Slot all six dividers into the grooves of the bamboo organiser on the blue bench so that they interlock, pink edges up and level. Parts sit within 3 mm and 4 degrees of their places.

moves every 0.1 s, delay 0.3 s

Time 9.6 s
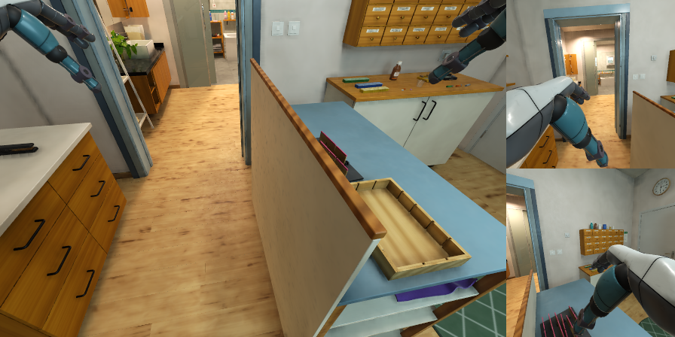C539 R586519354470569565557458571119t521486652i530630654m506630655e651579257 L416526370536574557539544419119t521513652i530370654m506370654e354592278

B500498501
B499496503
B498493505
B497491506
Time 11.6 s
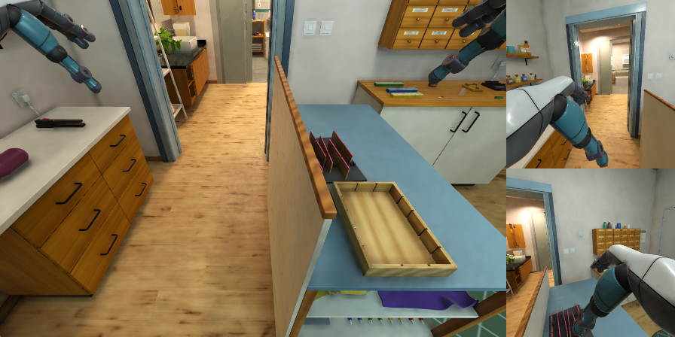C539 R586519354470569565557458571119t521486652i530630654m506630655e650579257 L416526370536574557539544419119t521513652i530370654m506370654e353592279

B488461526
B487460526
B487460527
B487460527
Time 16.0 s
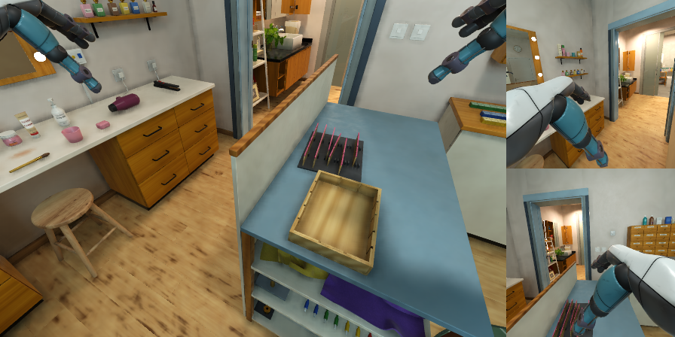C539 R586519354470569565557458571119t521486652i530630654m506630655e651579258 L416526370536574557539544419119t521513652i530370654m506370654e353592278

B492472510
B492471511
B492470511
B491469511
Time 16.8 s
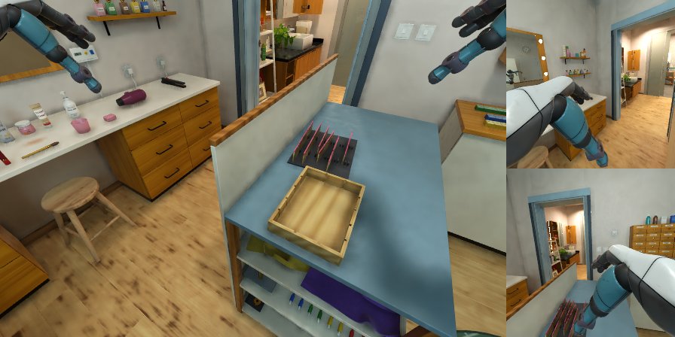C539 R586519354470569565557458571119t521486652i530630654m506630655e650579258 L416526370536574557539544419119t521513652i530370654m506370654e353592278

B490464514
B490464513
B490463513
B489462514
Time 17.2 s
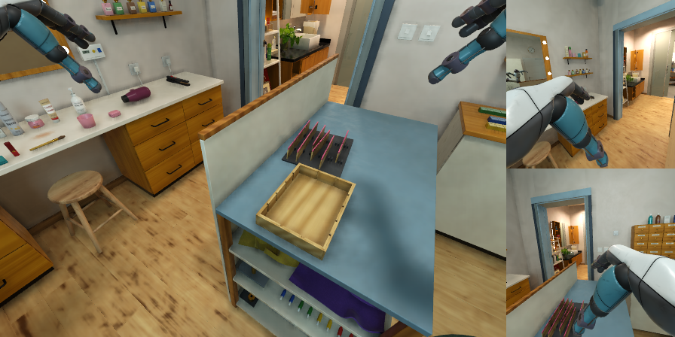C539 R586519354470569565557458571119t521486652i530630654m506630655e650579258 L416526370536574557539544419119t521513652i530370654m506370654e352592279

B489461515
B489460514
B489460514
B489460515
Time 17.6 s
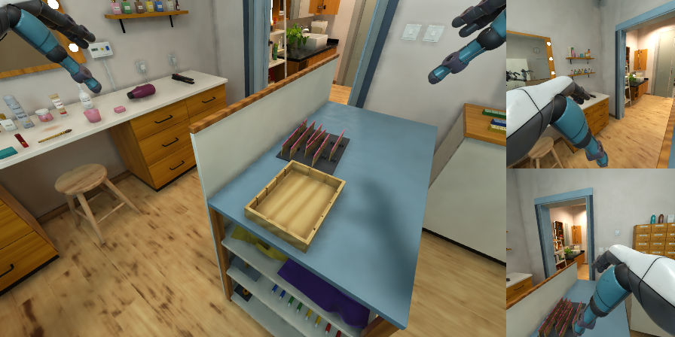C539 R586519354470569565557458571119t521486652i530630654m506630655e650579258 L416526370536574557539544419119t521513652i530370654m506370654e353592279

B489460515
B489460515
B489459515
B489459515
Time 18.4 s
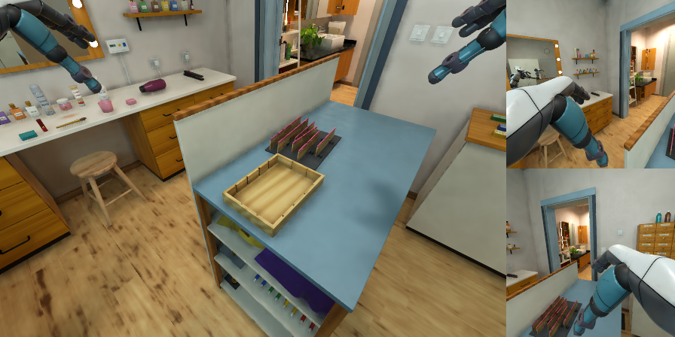C539 R586519354470569565557458571119t521486652i530630654m506630655e650579258 L416526370536574557539544419119t521513652i530370654m506370654e352592279

B489460515
B489460515
B489461514
B489461514
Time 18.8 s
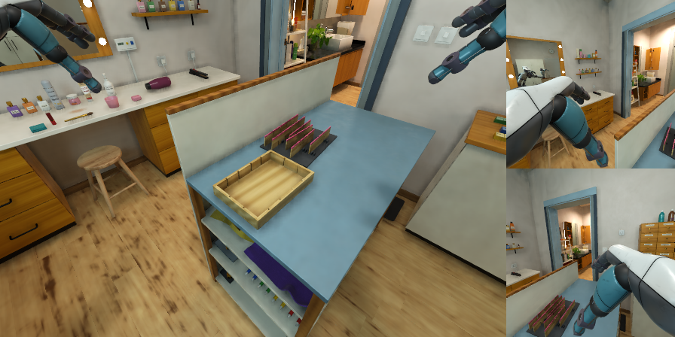C539 R586519354470569565557458571119t521486652i530630654m506630655e650579258 L416526370536574557539544419119t521513652i530370654m506370654e352592279

B489462514
B490462514
B490463513
B490464513
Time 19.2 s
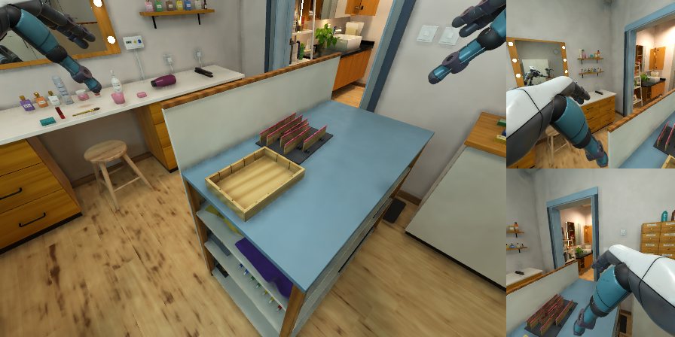C539 R586519354470569565557458571119t521486652i530630654m506630655e650579258 L416526370536574557539544419119t521513652i530370654m506370654e352592279

B490465513
B490465513
B491466512
B491467512
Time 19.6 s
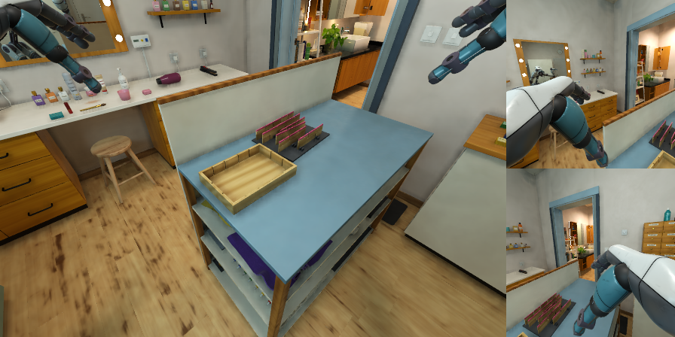C539 R586519354470569565557458571119t521486652i530630654m506630655e650579258 L416526370536574557539544419119t521513652i530370654m506370654e352592279

B491469512
B491470511
B492471510
B492472510
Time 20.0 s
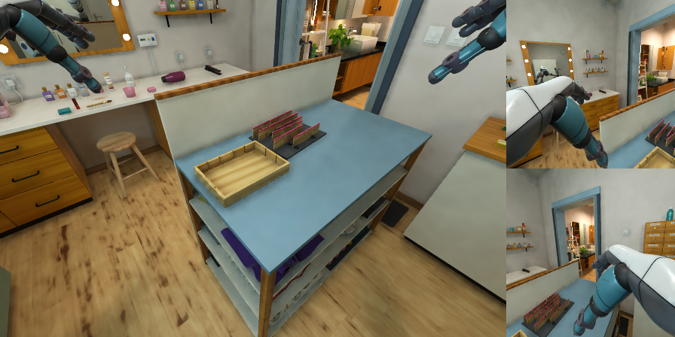C539 R586519354470569565557458571119t521486652i530630654m506630655e650579258 L416526370536574557539544419119t521513652i530370654m506370654e353592279

B493473510
B493474509
B493476509
B494477509
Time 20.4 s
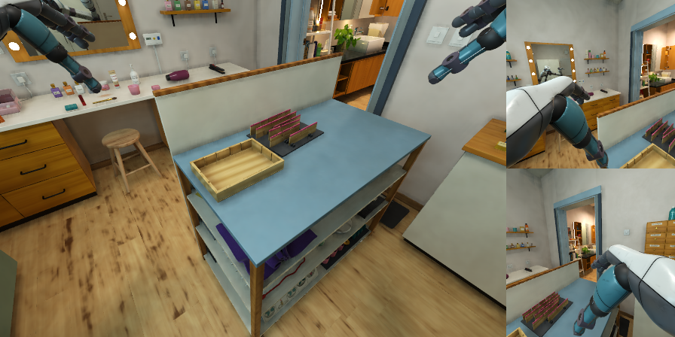C539 R586519354470569565557458571119t521486652i530630654m506630655e650579258 L416526370536574557539544419119t521513652i530370654m506370654e353592278

B494479508
B494480507
B495482506
B496483506
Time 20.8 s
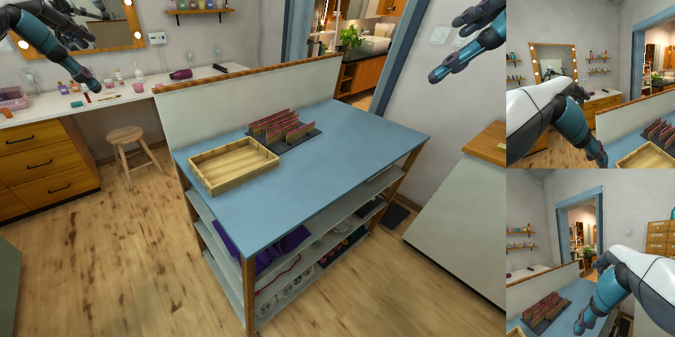C539 R586519354470569565557458571119t521486652i530630654m506630655e651579258 L416526370536574557539544419119t521513652i530370654m506370654e353592278

B496485506
B496487505
B496488504
B497489504
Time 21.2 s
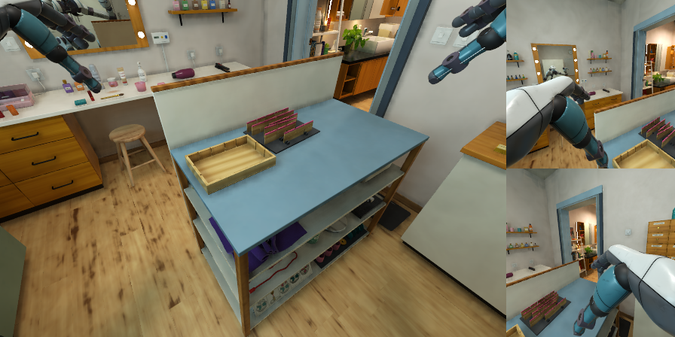C539 R586519354470569565557458571119t521486652i530630654m506630655e651579258 L416526370536574557539544419119t521513652i530370654m506370654e353592278

B497491503
B498493502
B499495502
B499497502
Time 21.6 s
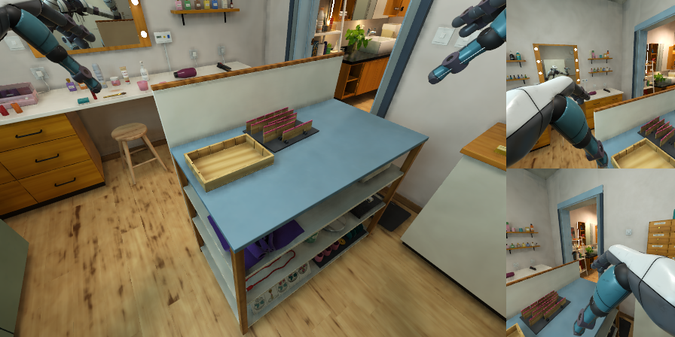C539 R586519354470569565557458571119t521486652i530630654m506630655e651579258 L416526370536574557539544419119t521513652i530370654m506370654e354592278

hold
B501498500
B506495499
B511491499
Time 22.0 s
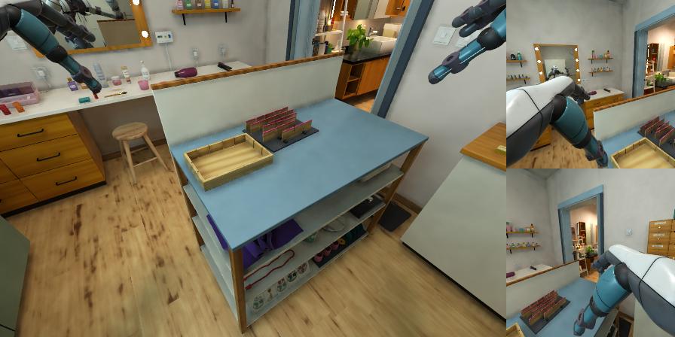C539 R586519354470569565557458571119t521486652i530630654m506630655e652579258 L416526370536574557539544419119t521513652i530370654m506370654e354592277

B517486499
B523481498
B529477498
B533473498
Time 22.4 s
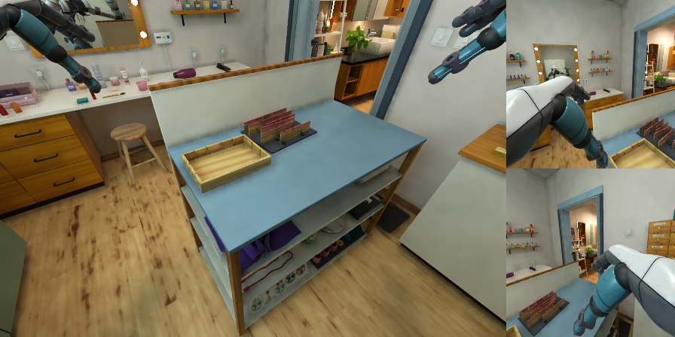C539 R586518354470569566557458571119t521486652i530630654m506630655e651579258 L416526370536574557539544419119t521513652i530370654m506370654e354592277

B536470497
B539468497
B542466497
B545464497
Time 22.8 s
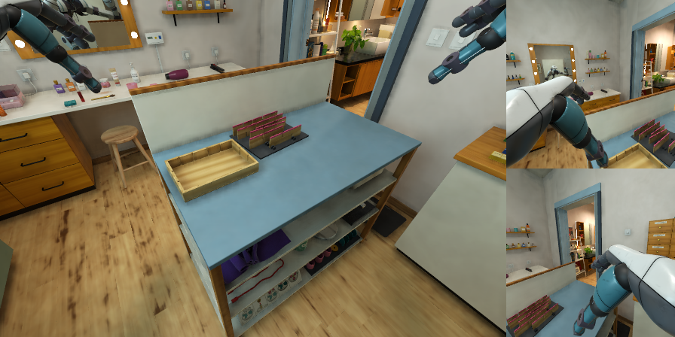C539 R586519354470569565557458571119t521486652i530630654m506630655e650579256 L416526370536574557539544419119t521513652i530370654m506370654e352592275

B546463496
B545463496
B544464497
B544465497
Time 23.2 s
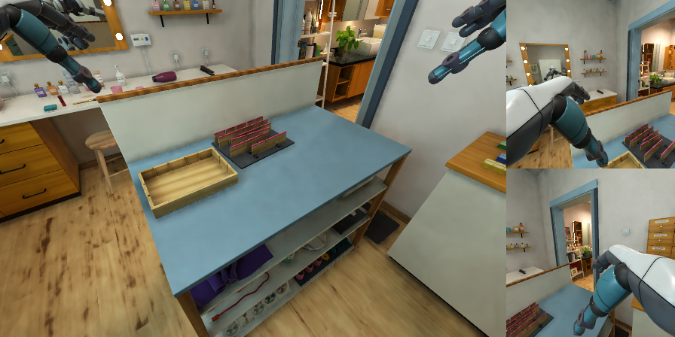C539 R586519354470569565557458571119t521486652i530630654m506630655e649579256 L416526370536574557539544419119t521513652i530370654m506370654e352592275

B542466497
B538468497
B535471497
B531475497
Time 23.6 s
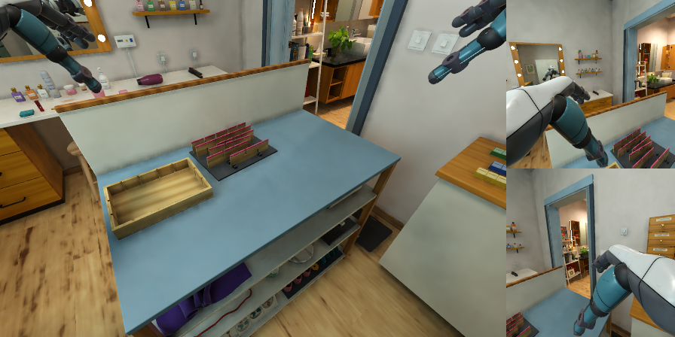C539 R586519354470569565557458571119t521486652i530630654m506630655e649579256 L416526370536574557539544419119t521513652i530370654m506370654e352592275

B526479498
B521483499
B515488499
B509493499
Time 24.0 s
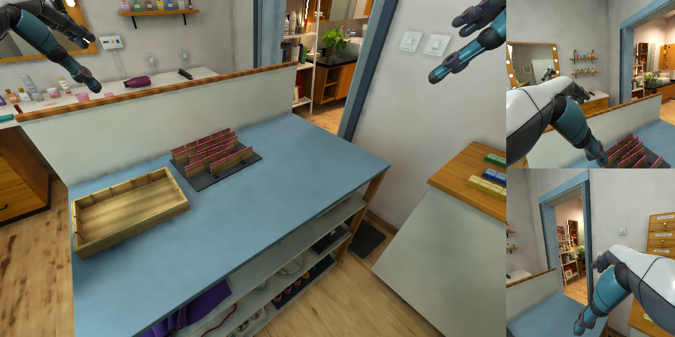C539 R586519354469569565557459571119t521486652i530630654m506630655e650579256 L416526370535574557539544419119t521513652i530370654m506370654e352592275

B504497500
hold
hold
hold
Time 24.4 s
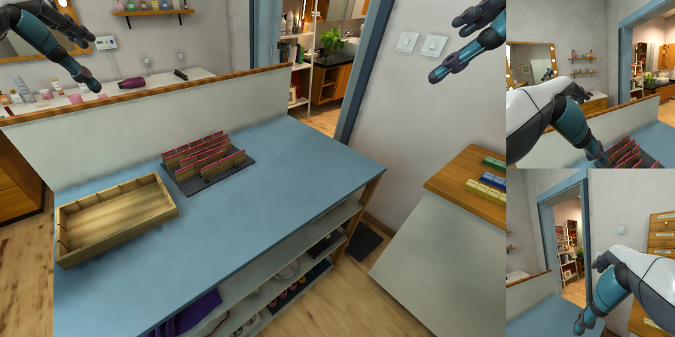C539 R586519354469569565557459571119t521486652i530630654m506630655e651579257 L416526370535574557539544419119t521513652i530370654m506370654e353592276

hold
hold
L502503504500501501500t500497501i500503501m500503500
L503508508500502501500t500494501i500507501m500507500
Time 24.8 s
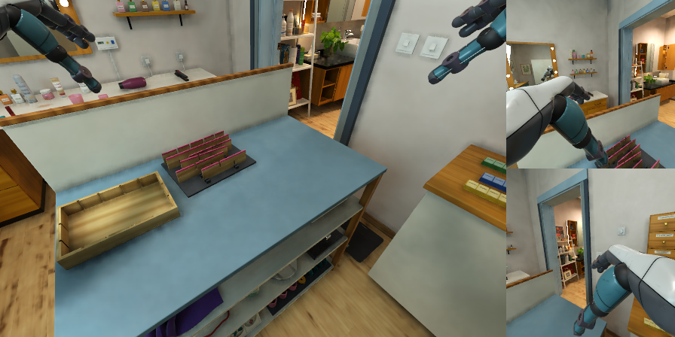C539 R586519354470569565557458571119t521486652i530630654m506630655e652579258 L416526370536574557539544419119t521513652i530370654m506370654e354592277

L506516516499504503500t500491501i500510501m500510500
L509523524498506505500t500490500i500510500m500511500
L513530532498509507500t500490500i500509500m500511500
L516535537499512508500t500489500i500509500m500511500
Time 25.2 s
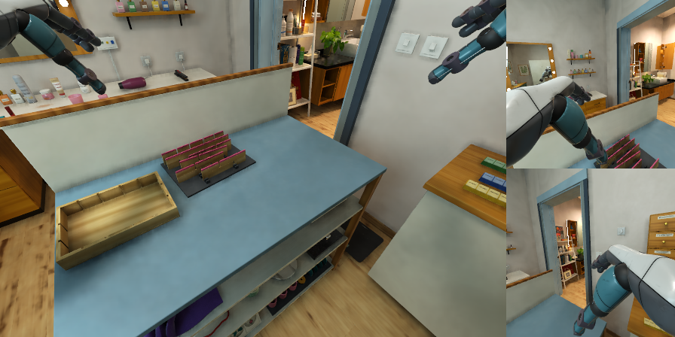C539 R586519354470569565557458571119t521486652i530630654m506630655e652579258 L417529373536575556536544418113t522509653i530377655m506375654e354593277

L517538540499515510500t500489500i500510500m500510500
L516538540500516511500t500489500i500510500m500510500
L516538540501517510500t500489500i500510500m500511500
L517539540502518510500t500489500i500510500m500511500
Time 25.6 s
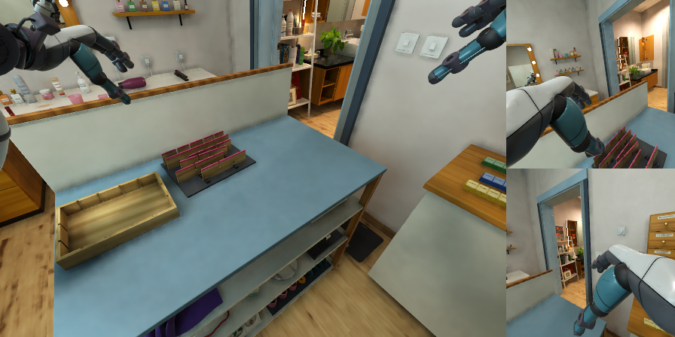C539 R586519354470569565557458571119t521486652i530630654m506630655e652579258 L423543386535581548518545412086t522495653i530389655m506389654e357595279

L517539541502519510500t500490500i500511500m500511500
L517538541503519509500t500491500i500511500m500511500
L517539540503519508500t500492500i500506500m500505500
L516539540503519507500t500498500i500504500m500504500
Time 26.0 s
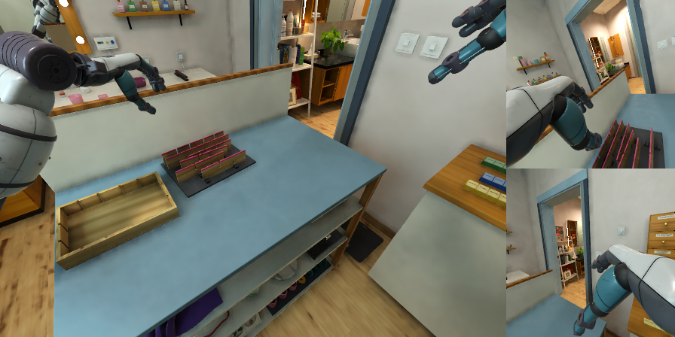C539 R586519354470569565557458571119t521486652i530630654m506630655e652579258 L430560404532586540487545412059t522482653i530402655m506403655e361597283

L516539540503519506500t500497500
L516539539503519505500t500499500i500503500
L516540538504517504500t500493499i500506499m500503499
L515540536504515504500t500499500i500500499m500499500
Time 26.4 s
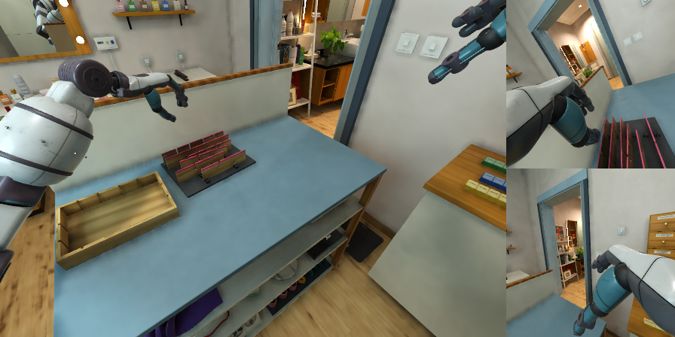C539 R586519354470569565557458571119t521486652i530630654m506630655e652579258 L437578421531589533457545422043t522474653i530411655m506411655e369597292

L512536529503512503500i500498500m500499500
L509529522502509502500
L506523514501505502500
L504516508
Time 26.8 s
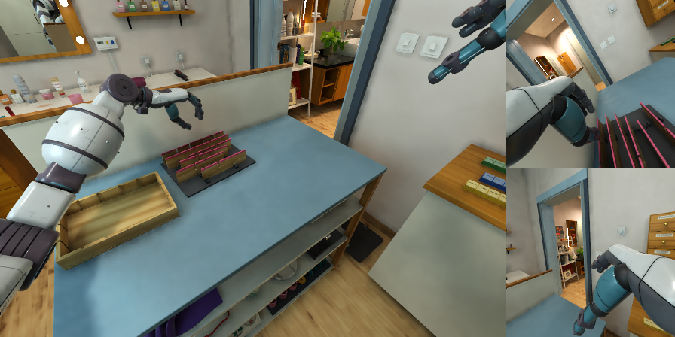C539 R586519354470569565557458571119t521486652i530630654m506630655e652579258 L444595437533590529436544437037t522471653i530414654m506412654e383598304

L501510504
L500507502501500500500
hold
L501501500
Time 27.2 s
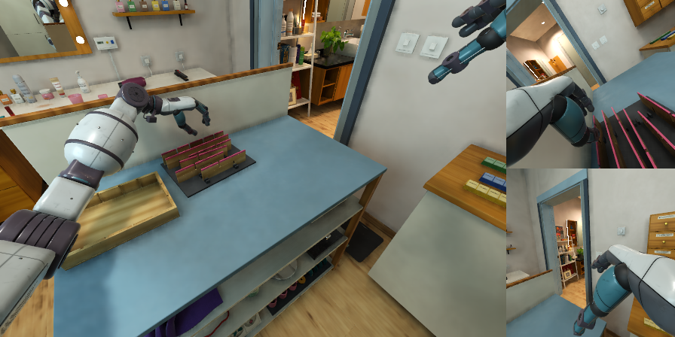C539 R586519354470569565557458571119t521486652i530630654m506630655e652579258 L446605442533590528431543442040t521472653i530412655m506412654e391598309

hold
L500501500
hold
L500500500
hold
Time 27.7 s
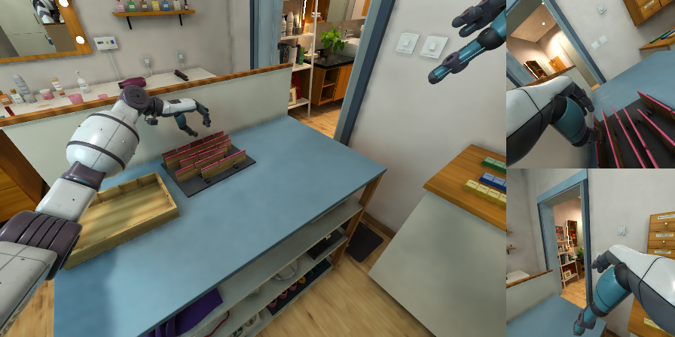C539 R586519354470569565557458571119t521486652i530630654m506630655e652579258 L447606443533590528431544442040t521472653i530412655m506412654e392599309

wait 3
L500503501
L500508502
L499515503
L499519503501499499500
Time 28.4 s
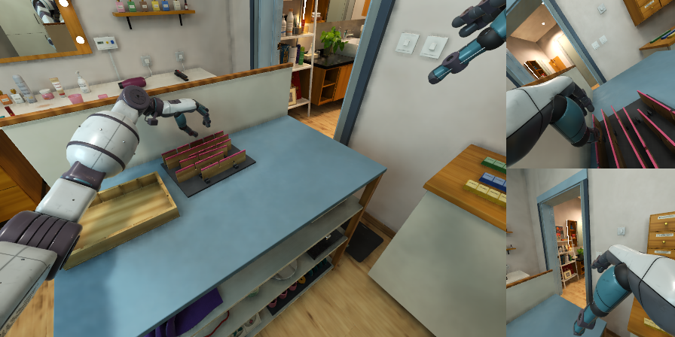C539 R586519354470569565557458571119t521486652i530630654m506630655e652579258 L446606443533590529431544442040t521472653i530412655m506412654e392599309

L499520503
L499518503
L499514502
L500512500
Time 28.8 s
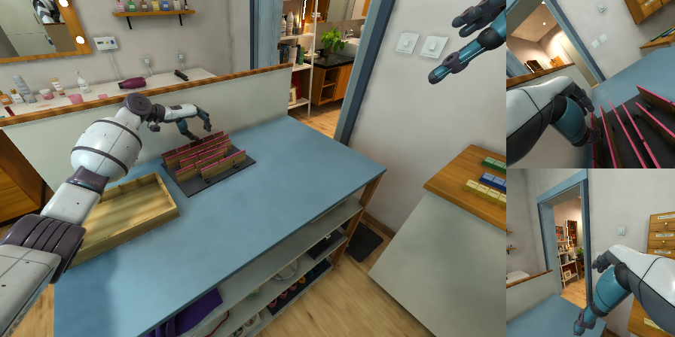C539 R586519354470569565557458571119t521486652i530630654m506630655e652579258 L446613444534589529432545442040t521472653i530412655m506412654e393601309

L500509500
L500506500
L500503500
hold
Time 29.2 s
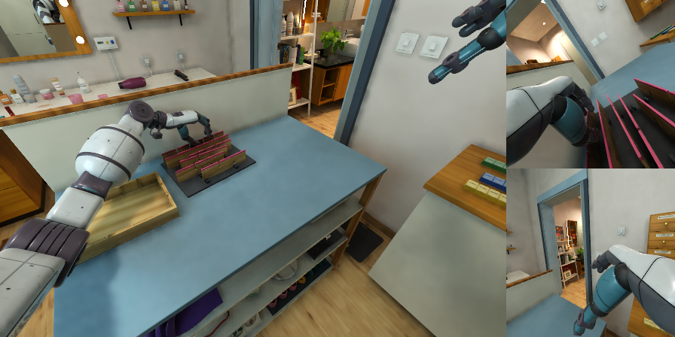C539 R586519354470569565557458571119t521486652i530630654m506630655e652579258 L446619445534589530432545442040t521472653i530412655m506412654e394603308

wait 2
L501500499
L502500498
L503500497
L503500497
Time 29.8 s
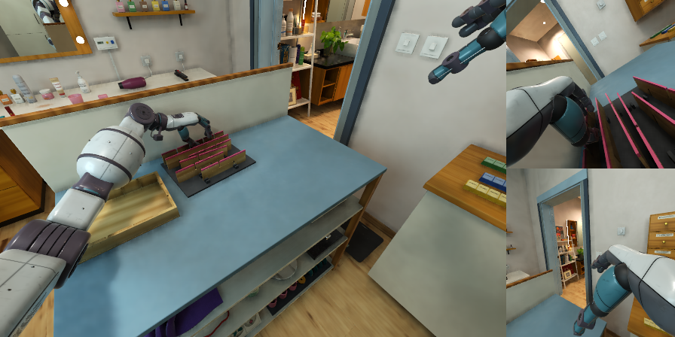C539 R586519354470569565557458571119t521486652i530630654m506630655e652579258 L446620445534589530432545442040t521472653i530412655m506412654e395604308

L503500496
L503500496
L503500497
L503501497
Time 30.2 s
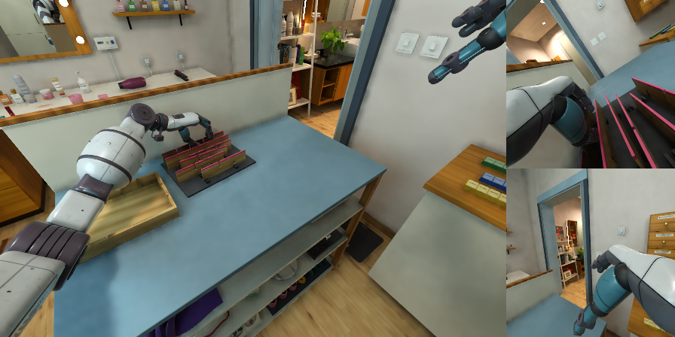C539 R586519354470569565557458571119t521486652i530630654m506630655e652579258 L447620444534589530432545442040t521472653i530412655m506412654e394604307

L503501496
L503500496
L504500496
L504500496
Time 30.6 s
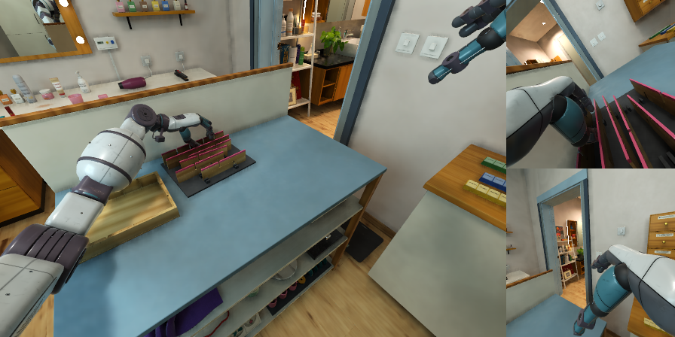C539 R586519354470569565557458571119t521486652i530630654m506630655e652579258 L448620442534589530432545442040t521472653i530412655m506412654e394605306

L503500497t502501500
L503500497t502501500
L503501496t503501500
L503501496
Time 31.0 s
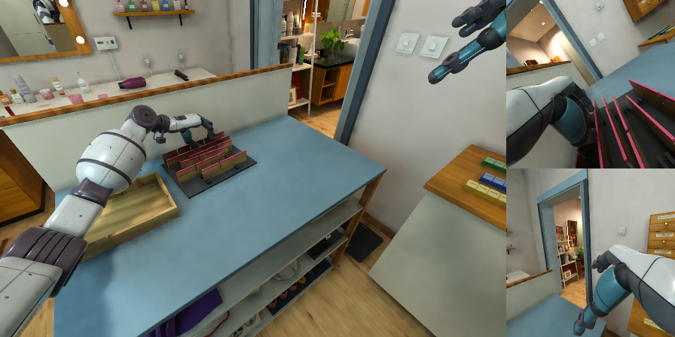C539 R586519354470569565557458571119t521486652i530630654m506630655e652579258 L450620440534589530432545442040t520472653i530412655m506412654e393606305

L503501496
L503500496
Lt503500500
L500500500t503500501
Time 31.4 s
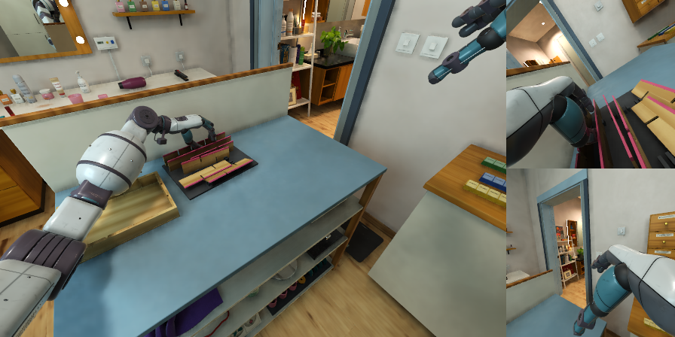C539 R586519354470569565557458571119t521486652i530630654m506630655e652579258 L451620439534589530432545442040t521472653i530412655m506412654e393607304

L499500502
L498500504
L497500504
Lt500500499
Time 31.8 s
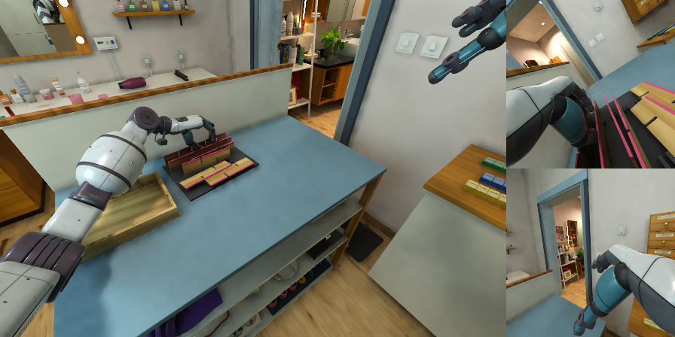C539 R586519354470569565557458571119t521486652i530630654m506630655e652579258 L451620438534589530432545442040t521472653i530412655m506412654e392608303

L499500501t498500499
hold
hold
Le496498499
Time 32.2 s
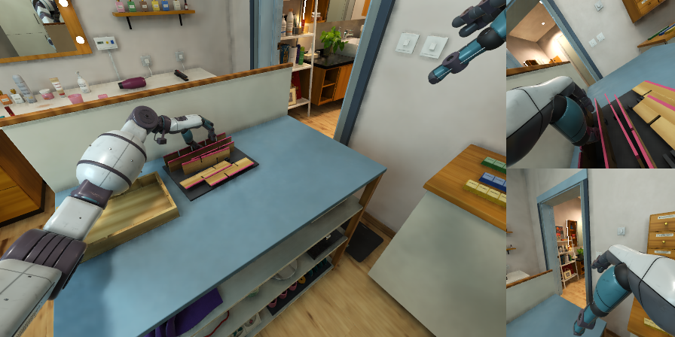C539 R586519354470569565557458571119t521486652i530630654m506630655e652579258 L450620439534589529432545442040t523472654i530412655m506412654e393607304

Le488491499
Le481484499
Le479480500
Le480480500
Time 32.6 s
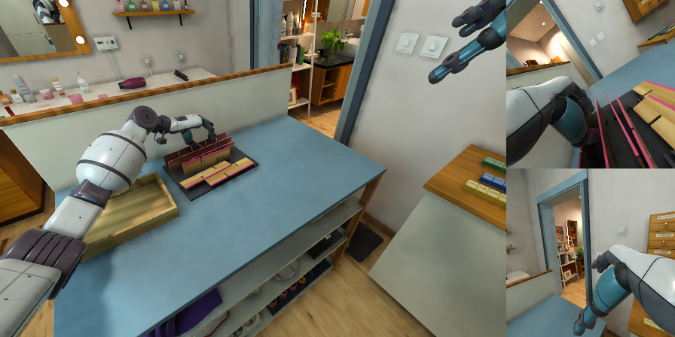C539 R586519354470569565557458571119t521486652i530630654m506630655e652579258 L450620440534589530432545442040t522472653i530412655m506412654e392607304

Le482480500
Le483479501
L500500500e485479501
Le486479501
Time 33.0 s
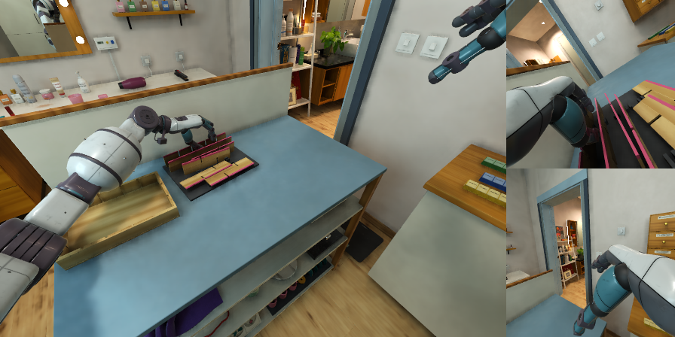C539 R586519354470569565557458571119t521486652i530630654m506630655e652579258 L451620440534589530432545442040t522472653i530412655m506412654e384599304

Le488479502
Le491483501
L499500500
hold
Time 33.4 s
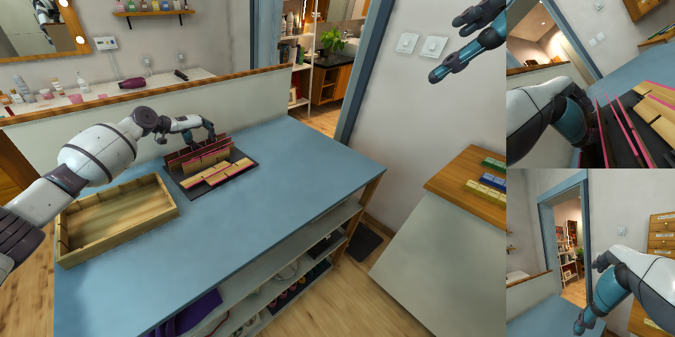C539 R586519354470569565557458571119t521486652i530630654m506630655e652579258 L451620440533589530432545442040t522472653i530412655m506412654e377589305

hold
hold
L500494500t500498500i500503500m500502500
L500488499t500495500i500507500m500506500
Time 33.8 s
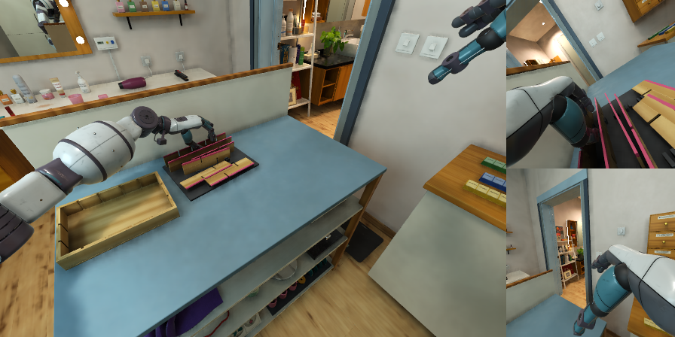C539 R586519354470569565557458571119t521486652i530630654m506630655e652579258 L450621440534589530432545442040t522472653i530412655m506412654e375585305

L498479499t500491500i500510500m500509500
L496475500500498501500t500490500m500511500
L496480500500491503500t500491500i500506500m500505500
L498490499500484505500t500498500i500504500m500505500e481477494
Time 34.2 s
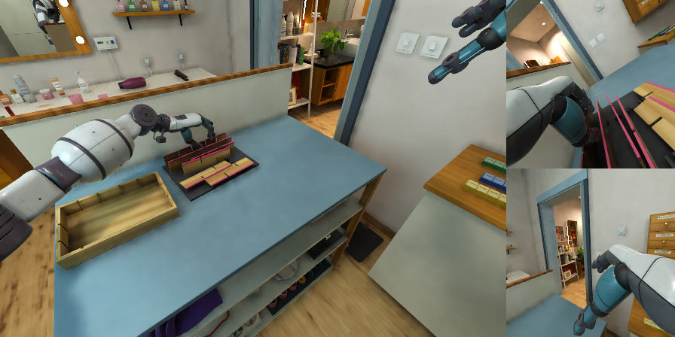C539 R586519354470569565557458571119t521486652i530630654m506630655e652579258 L450618440534589530432545442035t522471653i530415655m506414654e375584305

L498495499501481507500t500498500
L499495499502482507500t500497499i500504499
L500496499501482507500t500501500i500501500
L499497500501481507500t500499500
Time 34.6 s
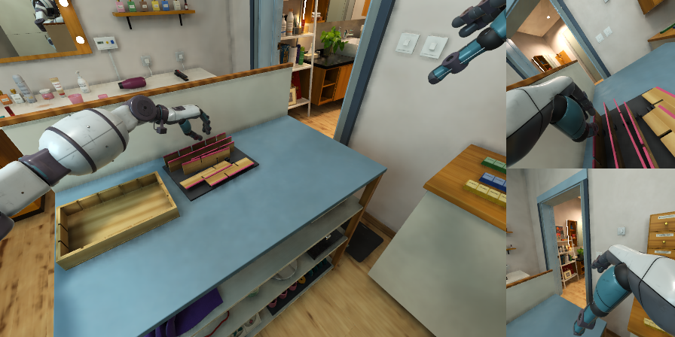C539 R586519354470569565557458571119t521486652i530630654m506630655e652579258 L449610440526591533438542434016t522460653i530424655m506423654e369577304

L499496501500477509500t500495499i500504499m500502499
L499496501499473511500t500500501i500499500m500499500
L499495502499472512500t500500501i500499500m500499500
L499497502498471512500
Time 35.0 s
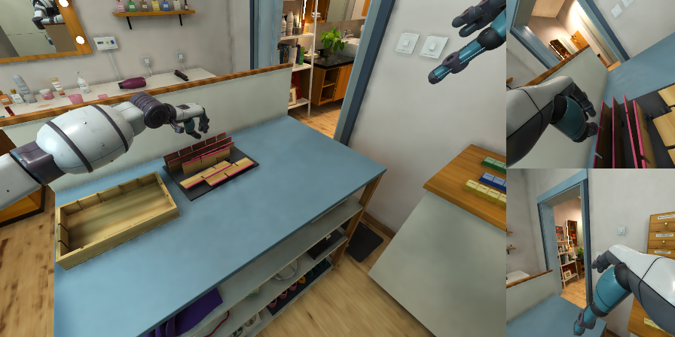C539 R586519354470569565557458571119t521486652i530630654m506630655e652579258 L448608439507592539454538420014t522460653i530426655m506426654e367573304

L499498502496471512500
L498500502494471512500e545495531
L498502502492471512500
L499501503492471511500
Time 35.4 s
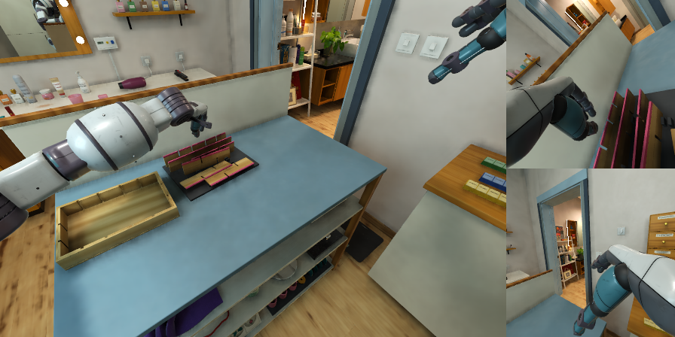C539 R586519354470569565557458571119t521486652i530630654m506630655e652579258 L446607440479592533484530406013t522459653i530426654m506425654e377576311

L500503503491474510500
L499504503491477509500
L499504502492481507500
L500504501493484505500
